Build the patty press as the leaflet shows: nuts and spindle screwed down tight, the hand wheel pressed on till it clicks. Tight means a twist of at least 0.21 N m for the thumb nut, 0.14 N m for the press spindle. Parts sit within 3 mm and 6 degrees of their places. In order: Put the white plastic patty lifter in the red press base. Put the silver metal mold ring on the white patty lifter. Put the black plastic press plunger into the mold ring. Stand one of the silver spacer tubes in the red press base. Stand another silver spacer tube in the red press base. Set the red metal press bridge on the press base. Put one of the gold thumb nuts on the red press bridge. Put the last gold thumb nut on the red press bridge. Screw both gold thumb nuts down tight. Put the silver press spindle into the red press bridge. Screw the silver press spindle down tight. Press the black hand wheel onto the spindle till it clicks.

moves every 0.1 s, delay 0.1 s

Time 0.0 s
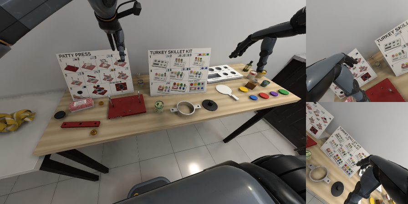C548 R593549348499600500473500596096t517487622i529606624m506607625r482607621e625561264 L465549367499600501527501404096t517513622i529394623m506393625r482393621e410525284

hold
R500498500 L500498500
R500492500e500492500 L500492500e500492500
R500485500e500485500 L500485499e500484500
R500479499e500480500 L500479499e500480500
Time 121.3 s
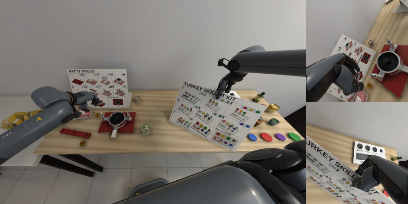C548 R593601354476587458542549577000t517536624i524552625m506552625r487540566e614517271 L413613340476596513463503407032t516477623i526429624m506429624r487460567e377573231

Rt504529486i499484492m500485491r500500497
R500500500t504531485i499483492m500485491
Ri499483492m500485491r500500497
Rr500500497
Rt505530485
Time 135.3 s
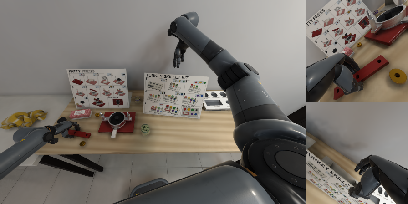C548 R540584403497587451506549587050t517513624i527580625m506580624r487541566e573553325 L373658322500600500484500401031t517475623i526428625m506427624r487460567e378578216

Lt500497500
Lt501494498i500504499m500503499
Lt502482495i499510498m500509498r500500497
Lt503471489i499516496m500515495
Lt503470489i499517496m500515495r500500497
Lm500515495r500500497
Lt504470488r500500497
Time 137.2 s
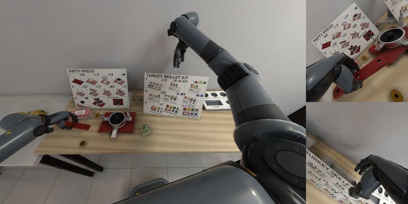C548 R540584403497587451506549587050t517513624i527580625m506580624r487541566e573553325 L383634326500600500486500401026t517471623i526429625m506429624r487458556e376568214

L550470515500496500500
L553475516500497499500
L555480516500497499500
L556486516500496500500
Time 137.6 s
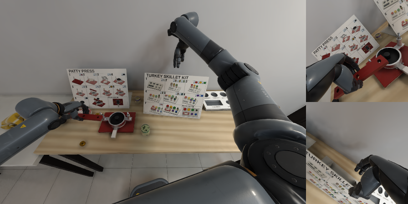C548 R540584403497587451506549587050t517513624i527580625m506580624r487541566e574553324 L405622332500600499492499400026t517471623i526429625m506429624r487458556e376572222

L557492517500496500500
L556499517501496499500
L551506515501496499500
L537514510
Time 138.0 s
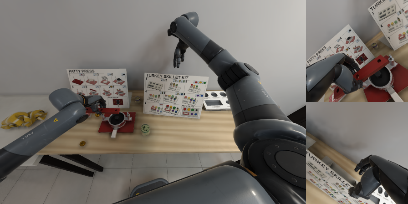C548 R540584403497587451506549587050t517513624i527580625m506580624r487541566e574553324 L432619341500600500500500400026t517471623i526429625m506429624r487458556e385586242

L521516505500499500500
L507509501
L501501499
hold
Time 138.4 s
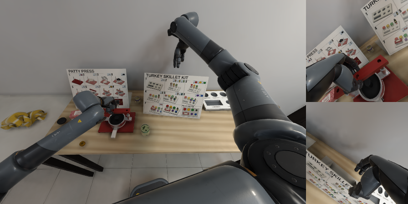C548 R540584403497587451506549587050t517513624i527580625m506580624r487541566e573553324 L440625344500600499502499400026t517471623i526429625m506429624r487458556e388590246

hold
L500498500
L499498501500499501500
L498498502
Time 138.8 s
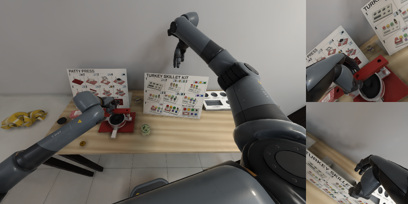C548 R540584403497587451506549587050t517513624i527580625m506580624r487541566e574553324 L440625344500600500501500400026t517471623i526429625m506429624r487458556e388590245

L499500501500499501500
L500503500
L501504499
L501504499
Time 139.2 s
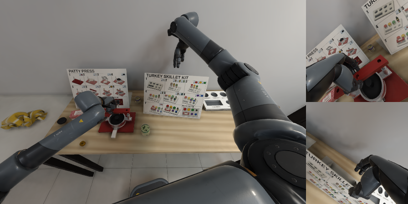C548 R540584403497587451506549587050t517513624i527580625m506580624r487541566e574553324 L439626344499600499503499400026t517471623i526429625m506429624r487458556e389590246

L500503499
L500503499
L500503500
L500503500
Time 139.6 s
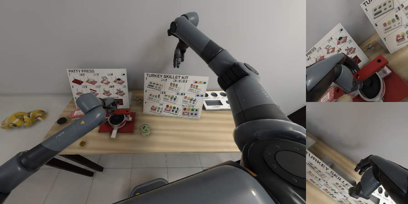C548 R540584403497587451506549587050t517513624i527580625m506580624r487541566e573553324 L439629344499600499503499400026t517471623i526429625m506429624r487458556e389591246

L500503499
L501503499
L501503499
L500503499
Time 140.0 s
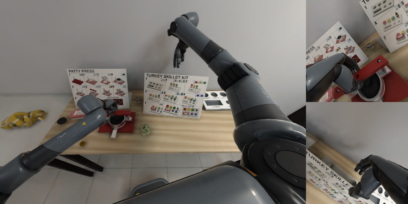C548 R540584403497587451506549587050t517513624i527580625m506580624r487541566e574553324 L439631344499600499503499400026t517471623i526429625m506429624r487458556e389592245

L500504499
L500504500
L500503500
L500503499
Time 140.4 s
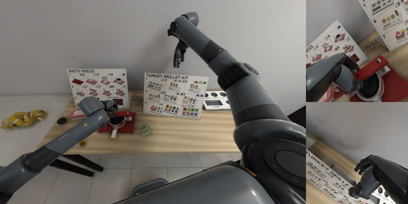C548 R540584403497587451506549587050t517513624i527580625m506580624r487541566e574553324 L439634344499600499503499400026t517471623i526429625m506429624r487458556e390593245

L500503499
L500502499
L500502499
L500498500
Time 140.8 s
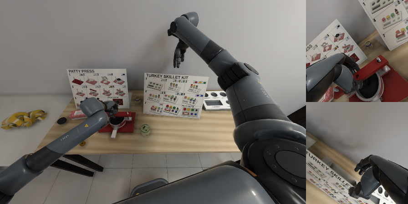C548 R540584403497587451506549587050t517513624i527580625m506580624r487541566e573553325 L439635344499600500503500400026t517472623i526429624m506429624r487458556e390594245

L500498500
hold
hold
hold
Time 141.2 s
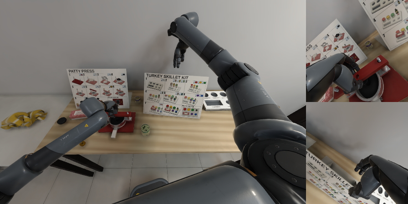C548 R540584403497587451506549587050t517513624i527580625m506580624r487541566e574553324 L439635344499600499503499400026t517472623i526429624m506429624r487458556e390593244

hold
L500500500t503477493i499513497m500512496r500499500
Lt501492498i500504499m500504499r500499500
Lt500501500i500499500m500499500r500501500
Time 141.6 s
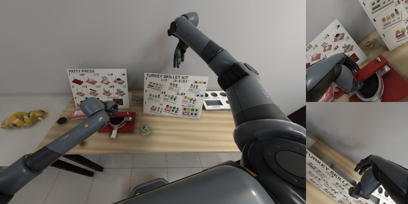C548 R540584403497587451506549587050t517513624i527580625m506580624r487541566e573553324 L439635344499600500503500400026t517472623i526429624m506429624r486457556e390594245

Li500498500r500501500
Lt500501500i500498500m500498500
Lt500501500i500498500m500498500
Lt500507500i500495500m500494500r500500502
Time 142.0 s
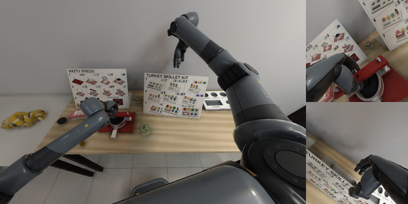C548 R540584403497587451506549587050t517513624i527580625m506580624r487541566e573553325 L439635344499600499503500400031t516474623i526427625m506427624r487458556e390594245

Lt500512500i501494500m500493500r500501505
Lt500509500i500496500m500496500r500502506
Li500499500m500499500r500502506
Lm500501500r500500505
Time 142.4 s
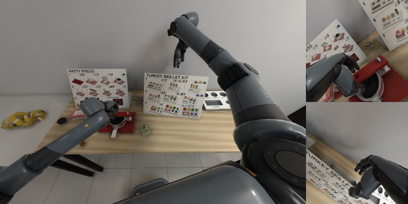C548 R540584403497587451506549587050t517513624i527580625m506580624r487541566e573553325 L439635344499600499503499400046t516484623i526422625m506421625r487460562e390594245

Lr500500504
Lm500501500
hold
hold
L498482500t500504500i500496500m500496500
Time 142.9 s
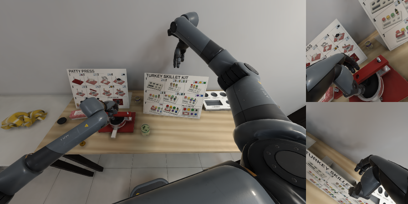C548 R540584403497587451506549587050t517513624i527580625m506580624r487541566e573553325 L439635344499600499503499400046t516485623i526422625m506422625r487460566e390594245

L492466502500502500500
L473465509500505500500
L453474515500509500500
L442488519500511500500
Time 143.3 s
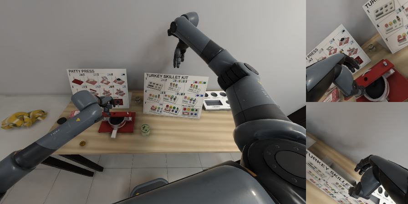C548 R540584403497587451506549587050t517513624i527580625m506580624r487541566e573553325 L430622347498600500498500400053t516488623i527418625m506418624r487460566e384585245

L439502521500511499500
L443519520501510499500
L451534517501508500500
L464548512501506500500
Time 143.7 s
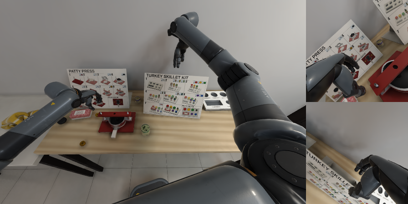C548 R540584403497587451506549587050t517513624i527580625m506580624r487541566e574553325 L408624355500600499483499401054t516488623i527418625m506418624r487460566e382581244

L476555508501504500500
L487550504
L495538501500501501500
L500521499
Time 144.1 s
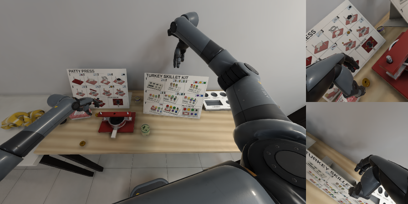C548 R540584403497587451506549587050t517513624i527580625m506580624r487541566e574553324 L396645359500600500476500403054t516488623i527418625m506418624r487460566e386586247

hold
L501500499
hold
L500501500t501496500i500503500m500503500
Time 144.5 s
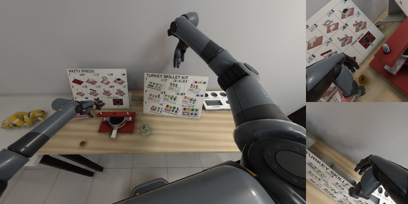C548 R540584403497587451506549587050t517513624i527580625m506580624r487541566e573553325 L396651358500600500476500403054t516488623i527418625m506418624r487460566e387588247

L500509500t501494500i500505500m500505500
L501517499m500505500
L501517499t500495500i500505500m500505500
L500513500501500500500i500505500m500505500
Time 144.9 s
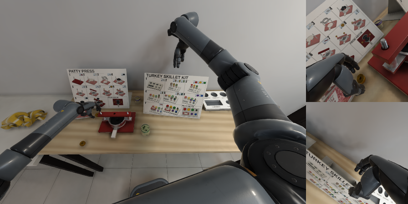C548 R540584403497587451506549587050t517513624i527580625m506580624r487541566e573553325 L396655358500600500476500403044t517483623i526423625m506423625r487460566e389590248

L500507500t500497500i500505500m500505500
Lt500497500i500505500m500505500
Lt500497500i500505500m500505500
Lt500497500i500505500m500505500
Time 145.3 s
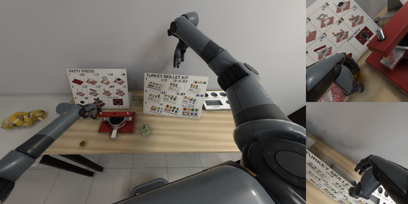C548 R540584403497587451506549587050t517513624i527580625m506580624r487541566e573553325 L396658358500600501475501403035t517480623i526428625m506428625r487460566e389591248

Lt500497500i500505500m500505500
Lt500496500i500505500m500505500
Li500505500m500505500
Lt500496500i500505500m500505500
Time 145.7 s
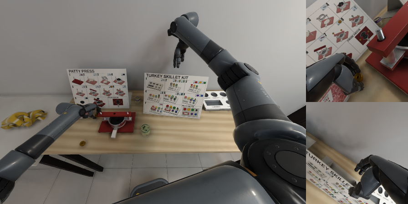C548 R540584403497587451506549587050t517513624i527580625m506580624r487541566e573553324 L396658358500600501476501403025t517476623i525435625m506434625r487460566e389591248

Lt500498499i500501499m500501499
Lt500491498i500503499m500503498r500499498
Lt501485496i500506498m500505497r500500497
Lt501485496m500507497
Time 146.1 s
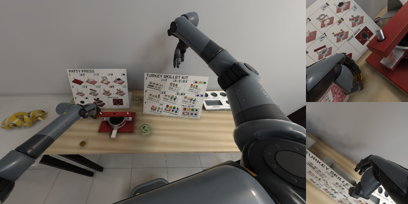C548 R540584403497587451506549587050t517513624i527580625m506580624r487541566e573553325 L396658358500600501476500403024t517476623i525436624m506435624r487460566e389591248

L500497500t502485497i499508498m500508498r500500497
L501484499r500500497
L502468499500499500500m500508497r500500497e490486495
L506455496500496500500r500500497
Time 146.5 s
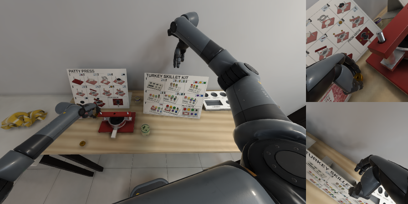C548 R540584403497587451506549587050t517513624i527580625m506580624r487541566e574553324 L396653358500600501476501403021t517474623i525436625m506436625r487460561e387588246

L511448492499492499500
L519448487499487499500r500499497
L526453483499482500500
L533463478499478500500
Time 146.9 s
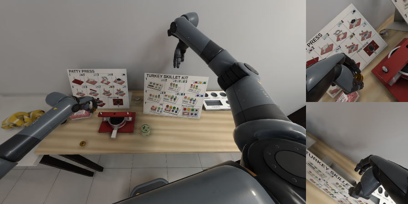C548 R540584403497587451506549587050t517513624i527580625m506580624r487541566e574553325 L403632354500600500491500400021t517475623i525436625m506436624r487459558e383583241

L536473477499475500500r500499499
L530490481500479499500
L520503487500486499500
L510506494499493500500
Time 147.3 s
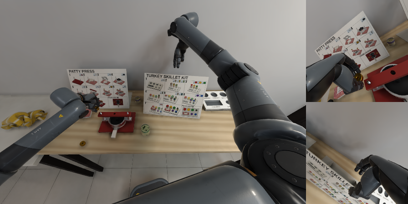C548 R540584403497587451506549587050t517513624i527580625m506580624r487541566e573553325 L415623346500600501521501402021t517475623i525436625m506436624r487458557e383586239

L503503498
hold
hold
hold
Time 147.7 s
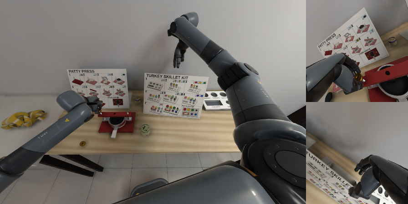C548 R540584403497587451506549587050t517513624i527580625m506580624r487541566e574553324 L418625344500600500527500404021t517475623i525436625m506436624r487458557e385588239

hold
L501500501
L502500502
L502501502
L501503501
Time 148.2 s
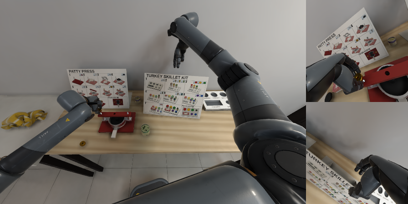C548 R540584403497587451506549587050t517513624i527580625m506580624r487541566e574553324 L418625345500600500527500404021t517475623i525436625m506436624r487458557e385589240

L500505500
L500505499
L500505499
L500505500
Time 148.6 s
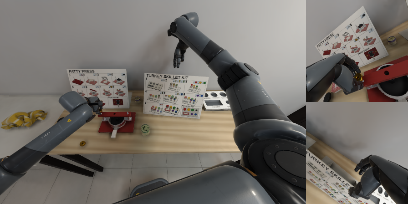C548 R540584403497587451506549587050t517513624i527580625m506580624r487541566e574553324 L418627345500600500527500404021t517475623i525436625m506436624r487458557e386589239

L500505500
L500505500
L500505500
L500505500
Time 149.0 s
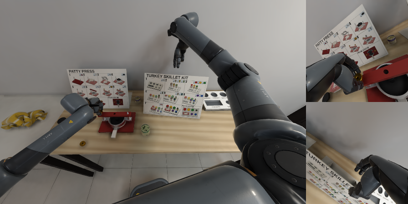C548 R540584403497587451506549587050t517513624i527580625m506580624r487541566e574553324 L418629345500600500527500404021t517475623i525436625m506437624r487458557e386590239

L501503500
L500500500t502484496m500506498r500499500
hold
L501500500
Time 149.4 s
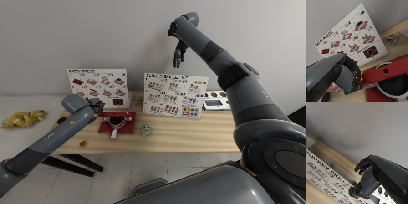C548 R540584403497587451506549587050t517513624i527580625m506580624r487541566e574553325 L418630345500600500527500404021t517475623i525437625m506437624r486458557e386591239

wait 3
Lt501488497i500506498m500505498
Lt500495499i500502499m500502499
Lt500501500i500499500m500499500
Lt500501500i500499500m500499500
Lt500502500i500498500m500498500
Lt500502500i500498500m500498500
Lt501505500i501494500m500494500r500500501
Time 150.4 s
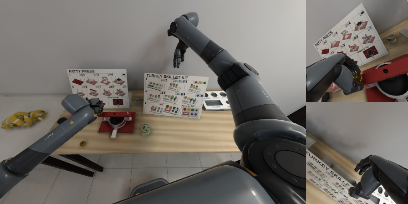C548 R540584403497587451506549587050t517513624i527580625m506580624r487541566e574553325 L418630345500600500527500404026t516477623i525434625m506434625r486457557e386591239

Lt500503500i501494500m500494500r500501505
Lt500501500r500503506
Lt500499500r500502507
Lr500501505
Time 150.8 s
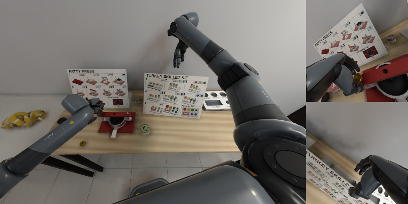C548 R540584403497587451506549587050t517513624i527580625m506580624r487541566e573553325 L418630345500600500527500404035t517480623i526428625m506428625r487459562e386591239

Lt500499500
Lr500500502
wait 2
L498483497500498500500t500505500i501494500m500495500
L495469492500495500500t500510500i501490500m500490500
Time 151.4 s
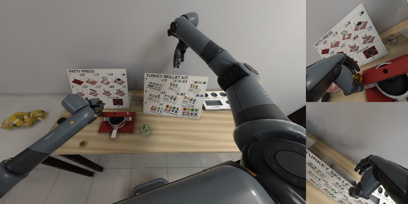C548 R540584403497587451506549587050t517513624i527580625m506580624r487541566e573553325 L418630345500600500527500404034t517479623i526428625m506428625r487460567e386591239

L484474475500486500500t500509500
L473489458499476500500m500495500
L468503450499471499500
L468516450499471499500e496498458
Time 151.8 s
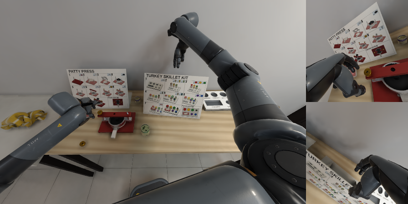C548 R540584403497587451506549587050t517513624i527580625m506580624r487541566e573553324 L411620335500600500547500412053t517488624i527419625m506418625r487460567e383588231

L469528453499473500500
L472536458499475501500
L477545466499479500500
L483551473499483500500e509511479
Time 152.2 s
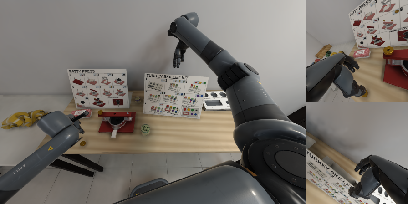C548 R540584403497587451506549587050t517513624i527580625m506580624r487541566e574553325 L399631315500600501578500437053t517488623i527418625m506418625r487460567e383588214

L490546483499490500500e508510489
L495534492500496501500e506509495
L498518497
L500506499
